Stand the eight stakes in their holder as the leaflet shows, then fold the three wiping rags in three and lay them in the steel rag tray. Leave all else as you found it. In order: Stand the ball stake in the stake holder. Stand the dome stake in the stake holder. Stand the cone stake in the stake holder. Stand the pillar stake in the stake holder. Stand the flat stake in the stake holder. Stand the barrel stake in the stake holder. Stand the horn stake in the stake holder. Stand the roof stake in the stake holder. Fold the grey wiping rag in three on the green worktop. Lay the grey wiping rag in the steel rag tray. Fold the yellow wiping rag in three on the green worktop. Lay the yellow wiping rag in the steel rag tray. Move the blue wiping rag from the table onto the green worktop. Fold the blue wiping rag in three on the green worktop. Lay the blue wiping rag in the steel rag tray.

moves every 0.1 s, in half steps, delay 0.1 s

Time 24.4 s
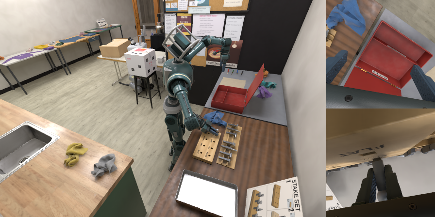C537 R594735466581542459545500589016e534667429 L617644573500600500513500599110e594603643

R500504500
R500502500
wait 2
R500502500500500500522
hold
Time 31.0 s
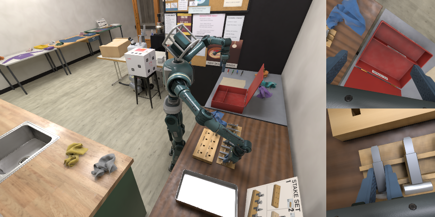C537 R592744413462591519545500589016e552661434 L617644573500600500513500599110e594602643

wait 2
R500494500
R500484500500500498500
R500474500499500496500
R500470502499500496500
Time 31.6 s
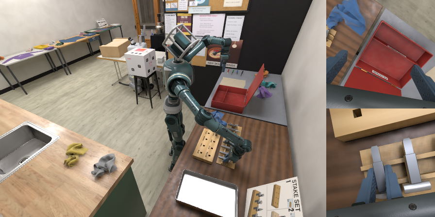C537 R592742413463591519545500589016e551660433 L618644572500600500513500599110e594602643

R499468506497500495500
R500470508496500491500e464468480
R497478515492500485500
R497484521489502480500
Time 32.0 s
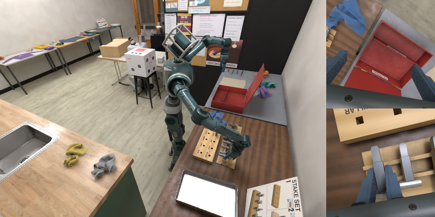C537 R592736414469594516545500589016e545654429 L618644573500600500513500599110e594603643

R496486526488500476500
R495488530488500474500
R495488532487500472500
R497488530488500474500
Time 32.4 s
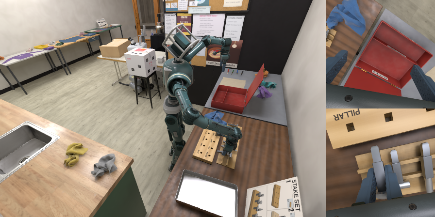C537 R591733421490599505545500589016e527648424 L617644573500600500513500599110e594603643

R497488530488500474500
R496490528485500473500
R496492528485500473500
R496492526488500474500
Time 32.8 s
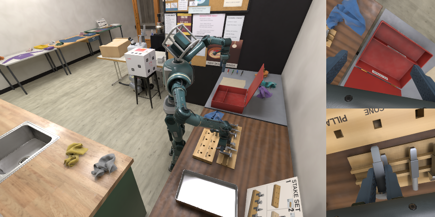C537 R590731426508600495546500589016e518645423 L617644573500600500513500599110e594603643

R496492526488500474500
R496494526485500473500
R496494526485500473500
R496492526485500473500
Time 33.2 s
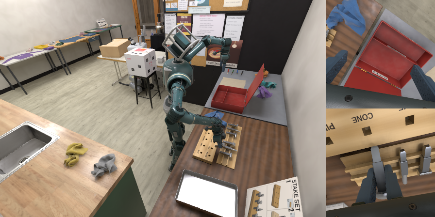C537 R589729432529595485546500589016e509642424 L617644573500600500513500599110e594603643

R496492526485500473500
R497492523485500473500
R497492523485500473500
R497490523485500473500
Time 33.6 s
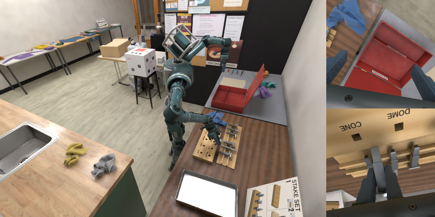C537 R588728437548584476545500589016e504641424 L617644573500600500513500599110e594603643

R496492526485500473500
R498492525485500473500
R499492523485500473500
R497492523486500475500
